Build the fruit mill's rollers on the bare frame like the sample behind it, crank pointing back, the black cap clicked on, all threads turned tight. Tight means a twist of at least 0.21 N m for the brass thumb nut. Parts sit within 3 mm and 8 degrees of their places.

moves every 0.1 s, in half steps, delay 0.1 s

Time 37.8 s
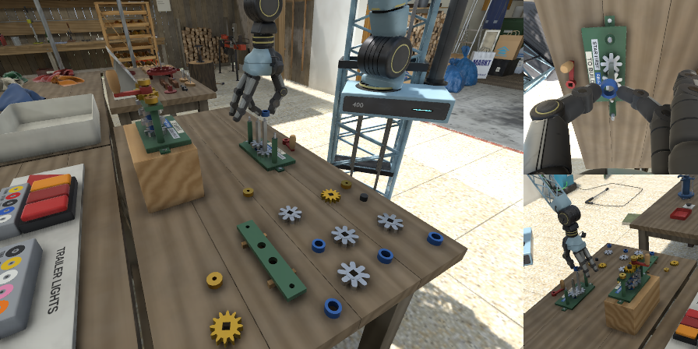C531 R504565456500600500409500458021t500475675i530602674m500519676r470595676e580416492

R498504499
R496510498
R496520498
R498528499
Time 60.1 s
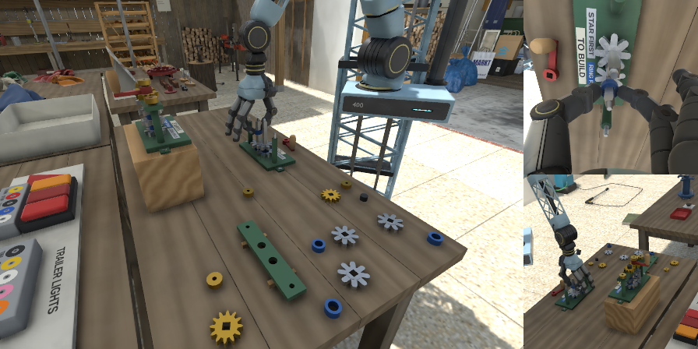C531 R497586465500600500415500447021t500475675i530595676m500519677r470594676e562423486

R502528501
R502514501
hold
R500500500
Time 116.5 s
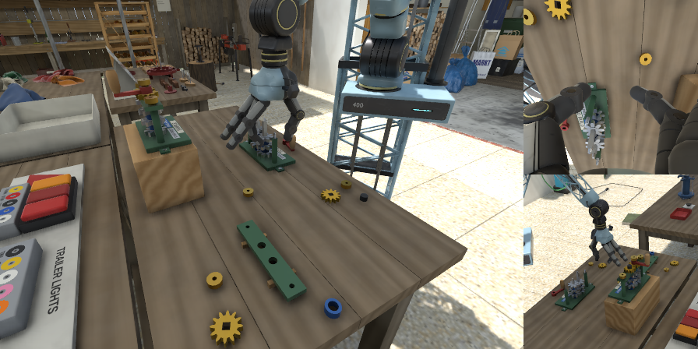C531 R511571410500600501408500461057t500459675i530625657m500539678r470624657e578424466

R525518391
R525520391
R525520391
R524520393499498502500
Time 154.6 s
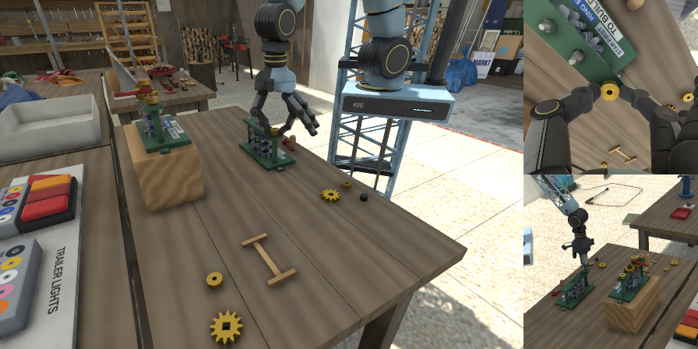C531 R512575441500600500595500468023t500474675i530616664m500520678r470616664e570419492

R501498503500592500500i500492505r500492505
R501498503500592500500i500492505r500492505
R501500503501594498500i500492505r500492505
R503500503500594500500i500492505r500492505
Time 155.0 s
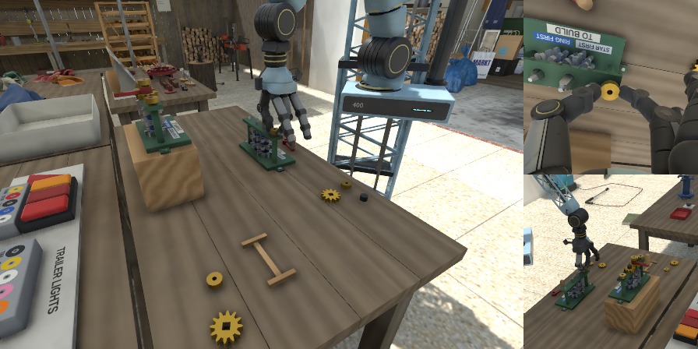C531 R512575441500600500554500416022t500475676i530607670m500520678r470606671e572419488

R503500503502592501500i500492504r500493504
R503498503500592500500
R504500502501592498500t500512496i500495502
R504500502501592498500
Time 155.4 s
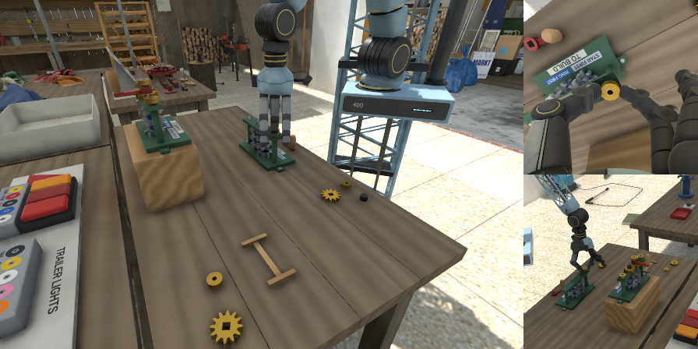C531 R511575441500600499491499400023t500475676i530598675m500521678r470599675e574419485

R504500502501592498500
R504498502500594500500i500498501r500498500
R504500502500594500500
R504500502500592500500r500498501
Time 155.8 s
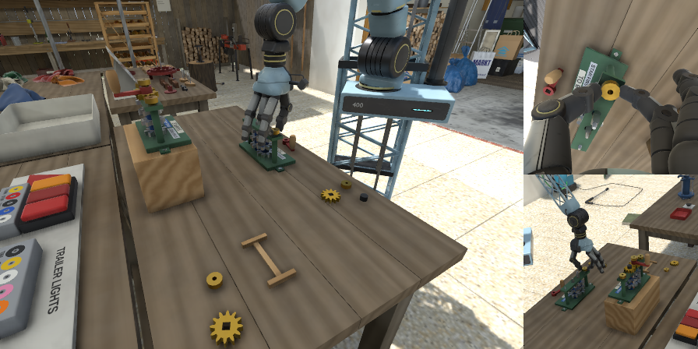C531 R511575441500600499431499428023t500475676i530595676m500521678r470597675e576419482

R504498502501592498500
R504498502501592498500
R504500502501592498500
R504500500500592500500
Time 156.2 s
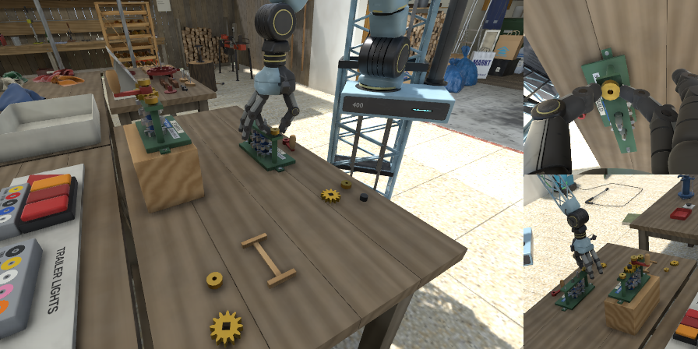C531 R512575441500600500401500486023t500475676i530595676m500521678r470596676e578419479

R504500500500592500500
R504498502500586500500
R502498501501556498500
hold
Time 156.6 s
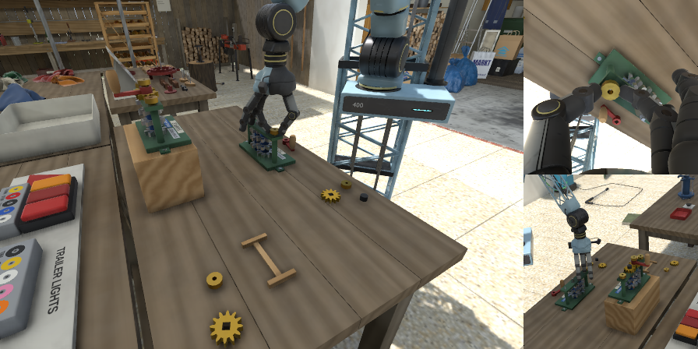C531 R512575442500600500411500546023t500475676i530595676m500521678r470596676e581419476

hold
hold
R503500499500498500500t500506498m500489496
R503498499500494500500t500499500m500499500
R502498501500476500500m500501500
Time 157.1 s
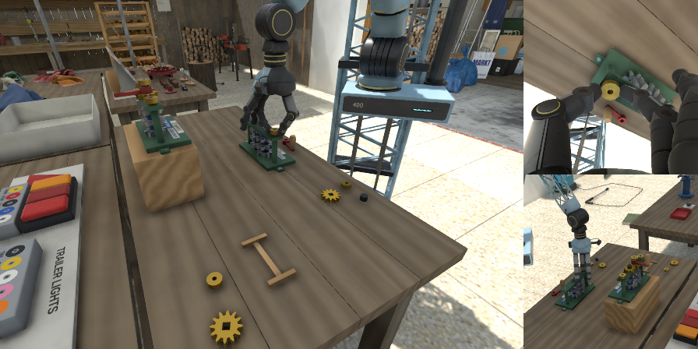C531 R512575441500600500413500550023t500475676i530595676m500522678r470596676e581420475

R502500501500456500500t500499500
R500500500500434500500t500499500
R501500498500418500500t500498500m500500499
R500500500500410500500t500495500i500502499m500504499r500502499
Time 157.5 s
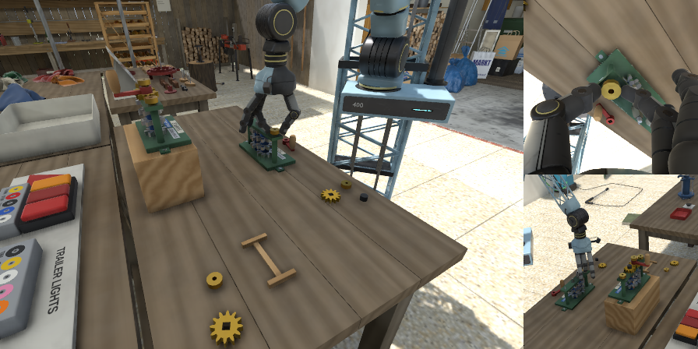C531 R512575442500600500403500523027t500474676i530595676m500524679r470596676e580419477

R500500500500408500500t500494500i500515492m500506499r500515492
R500500500500408500500t500496500i500517491m500505500r500517490
R500500500500406500500i500516490m500502500r500516490
R500500500500408500500i500515489r500513490
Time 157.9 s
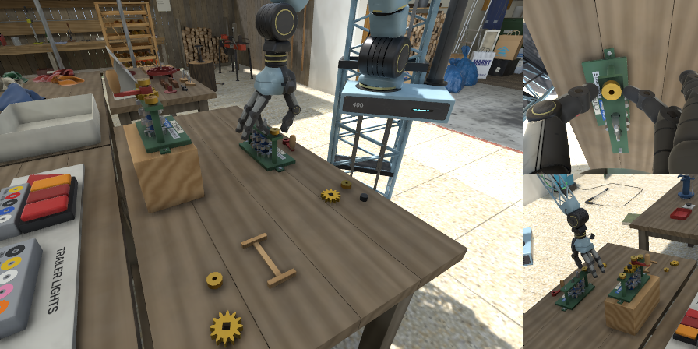C531 R512575441500600500409500459037t500469676i530606670m500529678r470607670e578419480

R500500500500408500500i500513490r500512491
R500500500501408498500r500509493
R500500500501408498500i500505496
R500500500500408500500
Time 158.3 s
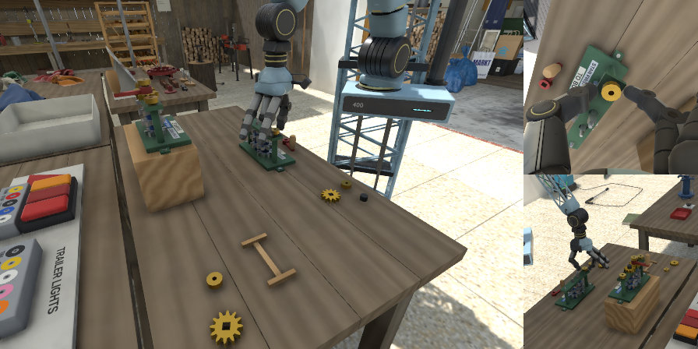C531 R512575441500600500454500411038t500469676i530622659m500530678r470623659e576419483

R502500501500408500500
R502500501500408500500r500501499
R500500500500408500500
R498500499500408500500
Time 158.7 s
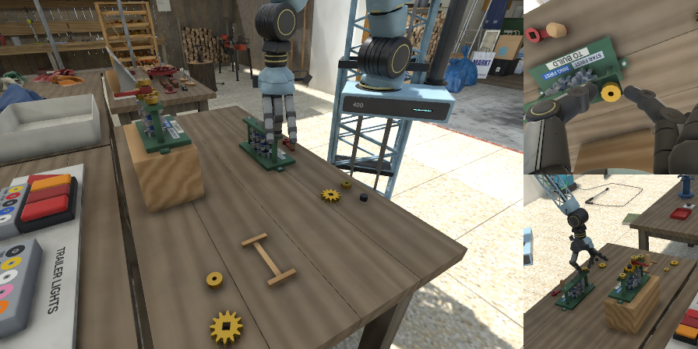C531 R512575441500600500519500402038t500469676i530624657m500530678r470623658e574419486

R500500500500408500500r500502498
R500500500500408500500
R500500500500408500500
R500500500500408500500
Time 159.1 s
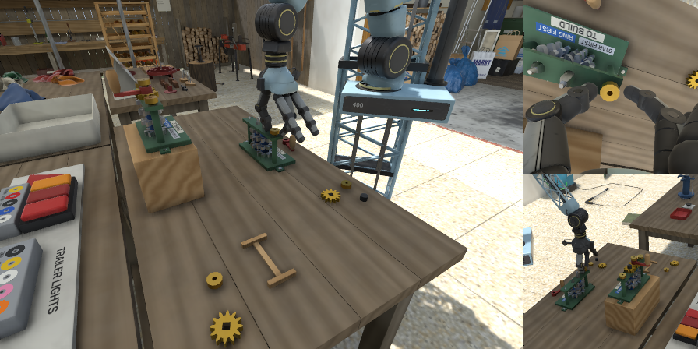C531 R512575441500600500576500435038t500469676i530624657m500530678r470623659e572419489

R501500498500410500500
R500500500500408500500e484502521
R500500500501408498500
R500500500501428498500
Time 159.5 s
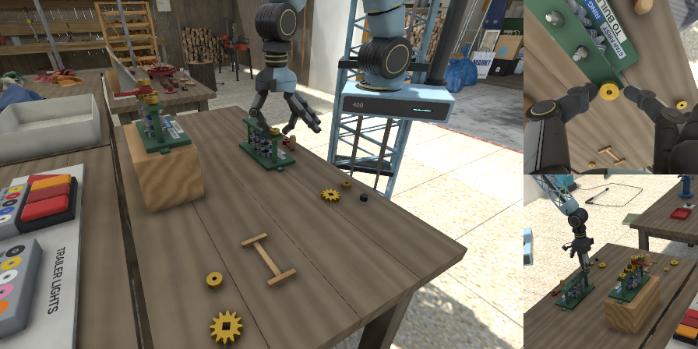C531 R512575441500600500600500495038t500469676i530624657m500530678r470623659e570419492

R501500498500464500500
hold
hold
hold
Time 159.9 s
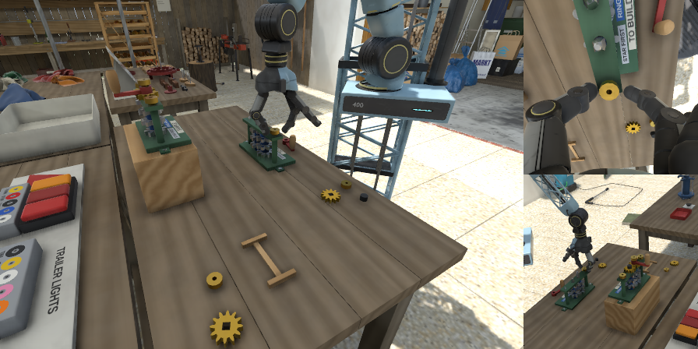C531 R512575441500600500596500528038t500469676i530624657m500530678r470623659e568420494

Rt500503500m500497500r500502498
R500498500500504500500t500505500m500496500
R500498500500506500500m500496500
R500500500500506500500t500505500m500496500
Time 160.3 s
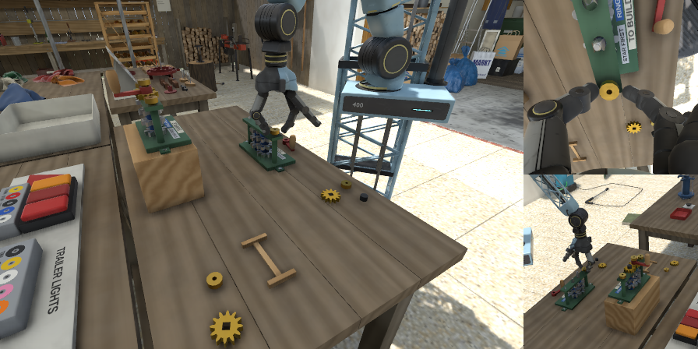C531 R512575441500600500596500526032t500471676i530624657m500527678r470622659e568420494

R500500500500504500500t500499500m500496500
R500500500500506500500t500499500m500496500
R500500500500520500500t500499500m500496500
R500500500500536500500m500496500
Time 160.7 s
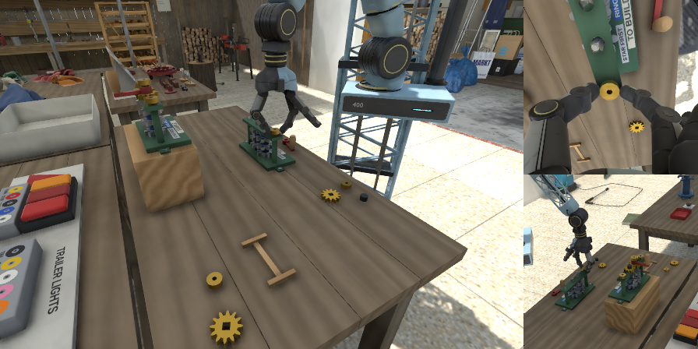C531 R512575441500600500598500522028t500472676i530624657m500523678r470622659e568420494

R500500500500560500500t500503499m500498499
R500500500500580500500t500508498i500496504m500490497r500500499
R500500500500590500500t500513496i500493506m500483493r500496503
R500500500500592500500t500514495i500493506m500481492r500493506
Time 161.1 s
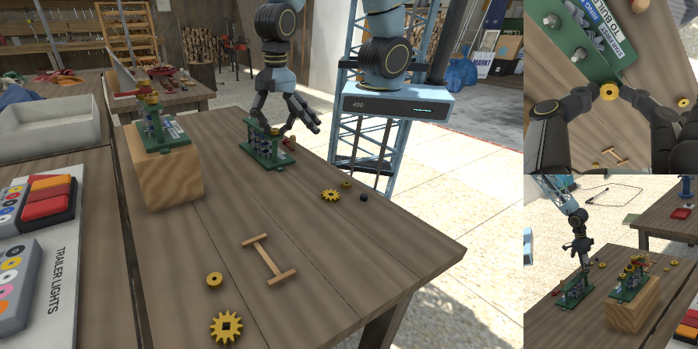C531 R512575441500600500597500475024t500473676i530623659m500520678r470620661e569419492

R499500502500592500500t500514496i500492506m500481493r500494505
R501498503500592500500i500492506r500495503
R501498503500592500500t500513496i500492506r500496503
R501500503500592500500i500492505r500498502
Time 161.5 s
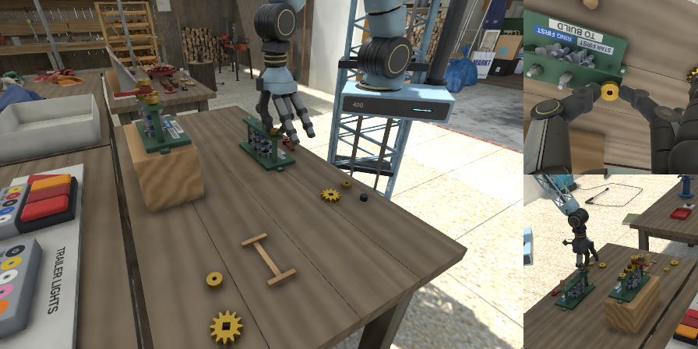C531 R512575441500600500561500421022t500475676i530613666m500520678r470609670e572419489

R502500501500594500500t500512496i500492505m500480492
R502500501502594501500
R503500503502592501500i500493504r500498501
R503500503500592500500r500496502
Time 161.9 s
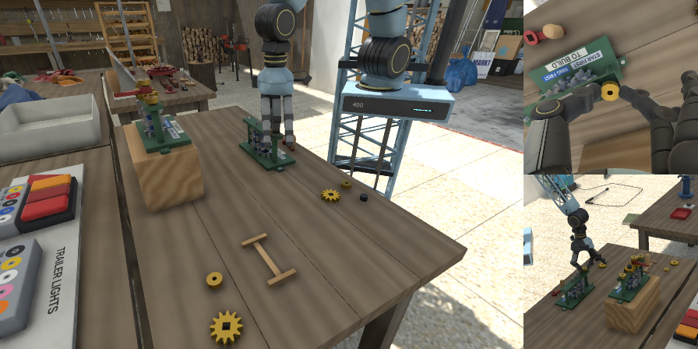C531 R512575441500600500498500400022t500475675i530604672m500520678r470608670e574419486

R503500503500592500500
R504500502501592498500i500497501r500495502
R504500502501592498500r500495503
R503500503500592500500i500498501r500494503
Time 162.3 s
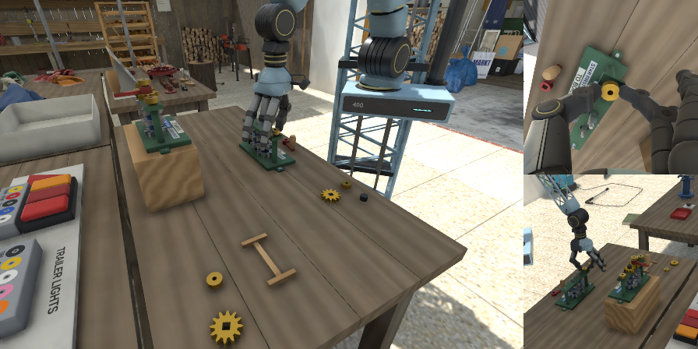C531 R512575441500600500437500422022t500475675i530599675m500521678r470602673e576419483

R504498502500592500500i500497501r500495502
R504498502501592498500
R504500502501592498500i500497501r500497501
R504500502500592500500
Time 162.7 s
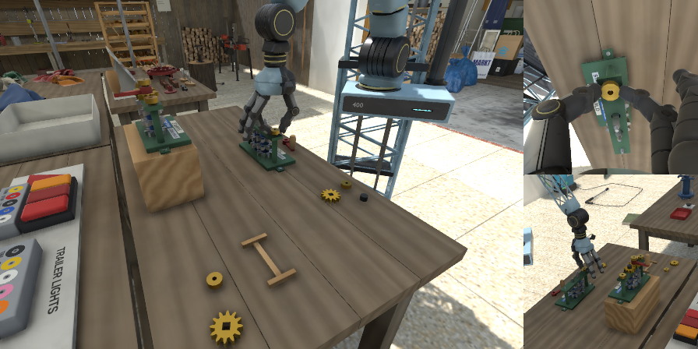C531 R512575441500600500403500478022t500475675i530595676m500521678r470596675e578419479

R504498502500592500500
R504500502501592498500
R504500502501572498500
R504498502500538500500
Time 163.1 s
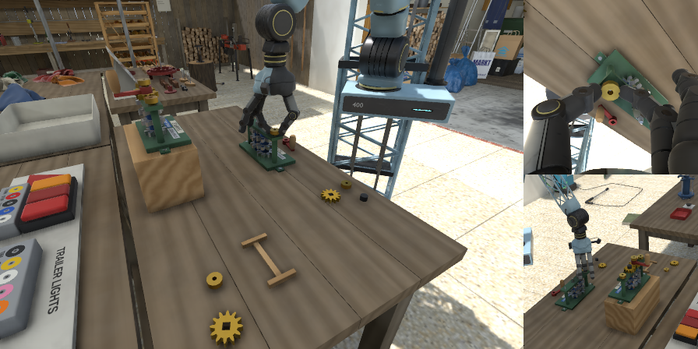C531 R512576441500600500409500542022t500475675i530595676m500521678r470595676e580420476

hold
hold
hold
R502498501501496498500t500506498m500489496
R502500501501492498500t500499500m500499500
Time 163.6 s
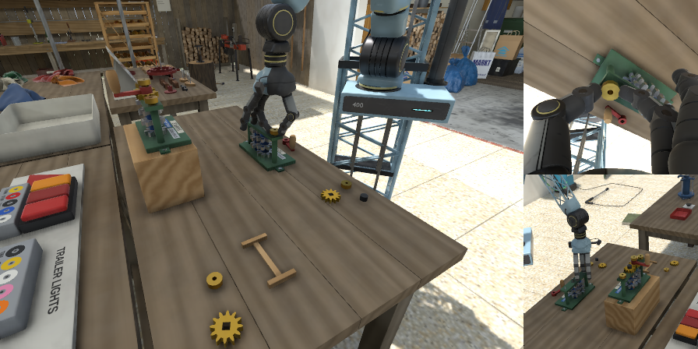C531 R512576441499600500414500551022t500475675i530595676m500521678r470595676e581420475

R502500501500476500500m500501500
R502498501500456500500
R502500501500432500500t500499500m500500499
R500500500500416500500t500499500m500500499
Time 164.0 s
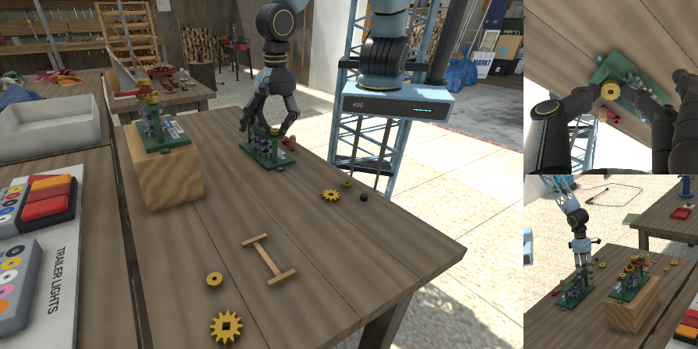C531 R512575441500600500407500536026t500474676i530595676m500524678r470595676e580419476

R500500500500408500500t500495500i500502499m500504500r500502499
R502500501500408500500t500494500i500515492m500505500r500515492
R503500499501408498500t500496500i500520489r500520489
R500500500501408498500t500499500i500520488m500502500r500519488
